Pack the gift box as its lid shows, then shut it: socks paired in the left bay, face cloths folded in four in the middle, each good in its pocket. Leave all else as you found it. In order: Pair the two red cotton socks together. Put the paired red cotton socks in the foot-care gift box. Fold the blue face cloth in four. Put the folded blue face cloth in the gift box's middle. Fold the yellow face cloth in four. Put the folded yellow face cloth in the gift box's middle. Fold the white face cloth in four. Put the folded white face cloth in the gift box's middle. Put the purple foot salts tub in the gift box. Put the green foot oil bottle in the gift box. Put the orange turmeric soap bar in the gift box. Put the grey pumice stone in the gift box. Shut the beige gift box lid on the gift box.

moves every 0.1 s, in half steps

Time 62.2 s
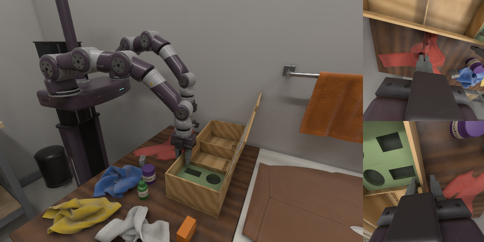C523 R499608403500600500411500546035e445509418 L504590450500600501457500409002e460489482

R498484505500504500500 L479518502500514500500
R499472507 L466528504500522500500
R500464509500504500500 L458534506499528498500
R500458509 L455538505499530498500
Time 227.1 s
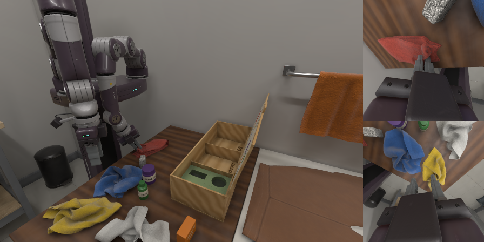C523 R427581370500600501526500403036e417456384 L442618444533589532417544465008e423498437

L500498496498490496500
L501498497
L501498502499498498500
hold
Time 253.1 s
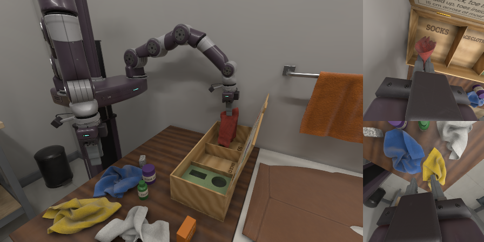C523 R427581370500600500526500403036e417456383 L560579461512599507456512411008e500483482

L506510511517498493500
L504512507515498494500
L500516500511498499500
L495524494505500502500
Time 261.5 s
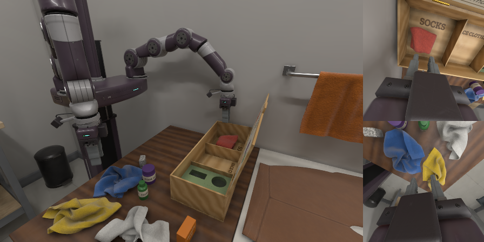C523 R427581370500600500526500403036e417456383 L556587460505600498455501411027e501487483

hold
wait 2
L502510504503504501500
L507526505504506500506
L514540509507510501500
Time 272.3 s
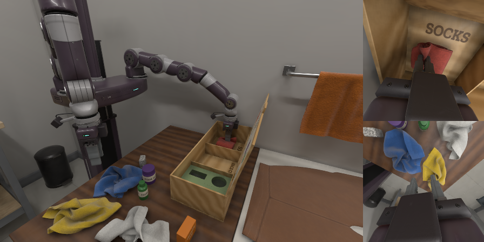C523 R427581370500600500526500403036e417456383 L562617462505599510455511411007e504526481

hold
hold
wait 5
L496484493498500501500
L489470483496500502500
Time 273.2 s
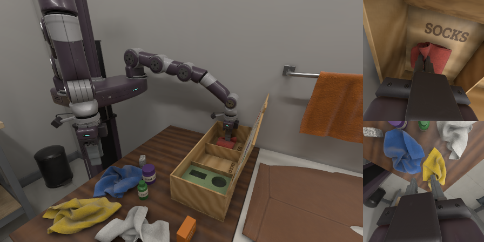C523 R427581370500600500526500403036e417456383 L562616461504600509455510411007e504526481

L483452475496500500500
L476442472494498501500
L477432474494500501500
L479430477494500501500
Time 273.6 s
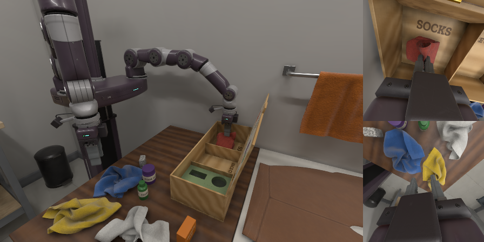C523 R427581370500600500526500403036e417456383 L558604455504600505455506411007e504510478

L483426480493500499500
L484428486493500499500
L486426494494500497500
L489426501493500495500
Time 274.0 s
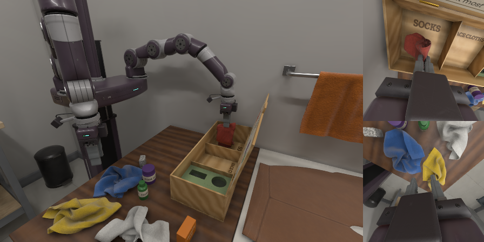C523 R427581370500600500526501403036e417456383 L555589452507600500455503411007e501493478

L492426506493500495500
L493426508493500495500
L492426511495500494500
L490428512495500494500
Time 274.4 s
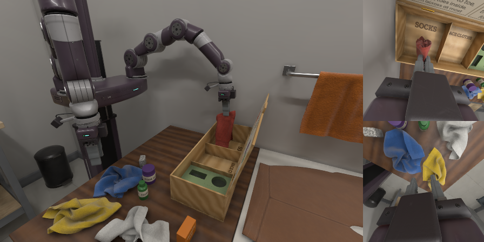C523 R427581370500600500526500403036e417456383 L554574454512599495455501411007e497477481

L490428512495500494500
L489428513494500492500
L487428514493500490500
L482430516493500488500
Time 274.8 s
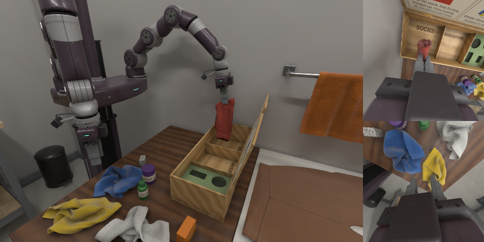C523 R427581370500600501526501403036e417456383 L551559456519598490455500411007e490464485

L474434523494500489500
L465444528495500491500
L453462536501500497500
L443478541505500504500
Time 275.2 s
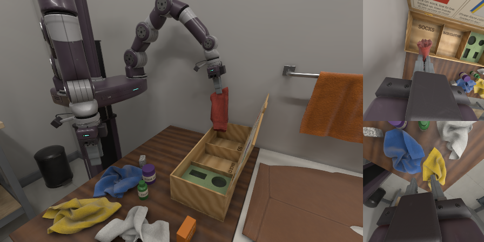C523 R427581370500600500526500403036e417456383 L543549462524597489455501411007e480452491

L439492543507500510500
L439498543507500510500
L437500544507500510500
L436502545507500510500
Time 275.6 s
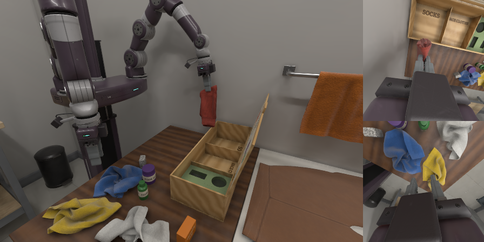C523 R427581370500600500526501403036e417456383 L531549471518598493455502411007e473446495

L436504545507498510500
L437508544507498510500
Re498500501 L444522543509500509500e497488506
L453538540511500508500
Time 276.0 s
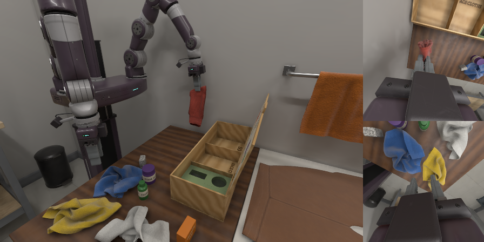C523 R427581370500600500526500403036e417456383 L518552480512599499455505411007e469442498

L468556533512498510500
L482564525513498507500
L489568522514500504500
L490566519513500502500
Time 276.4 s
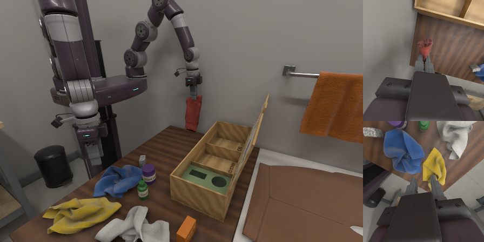C523 R427581370500600500526500403036e417456384 L515566485508599508455511411007e476447494

L492552515510500502500
L495536512505500502500
L497516506503500501500
hold
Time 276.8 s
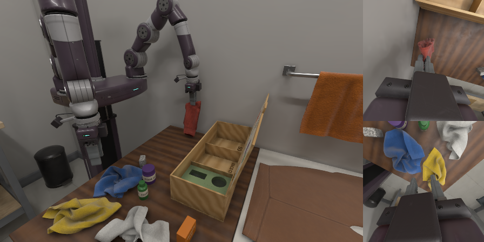C523 R427581370500600500526500403036e417456384 L514572486506599512455514412007e482452492

hold
hold
hold
hold
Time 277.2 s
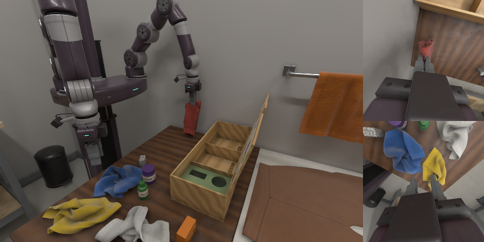C523 R427581370500600500526500403036e417456384 L514572486507599512455514412007e481452492

hold
hold
hold
hold
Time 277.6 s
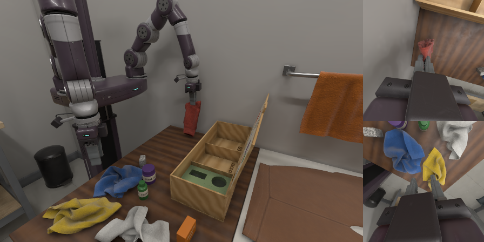C523 R427581370500600500526500403036e417456384 L514572486507599512455514412007e481452492

hold
hold
hold
hold
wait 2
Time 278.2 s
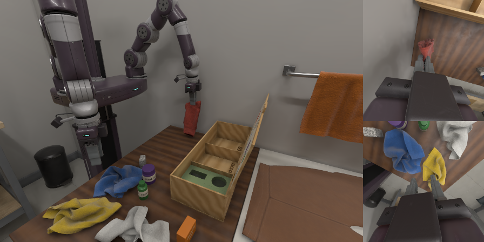C523 R427581370500600500526500403036e417456384 L514572486507599512455514412007e481452492

L500510504504500498500
L499524507507500496500
L495536498507500496500
L489542488505500497500
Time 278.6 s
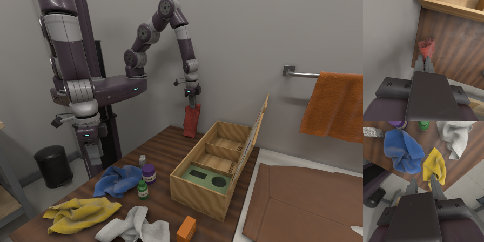C523 R427581370500600500526500403036e417456384 L514577487508598516455518412007e484456489

L486544478
L482542474
L480540470
L479538468498500501500
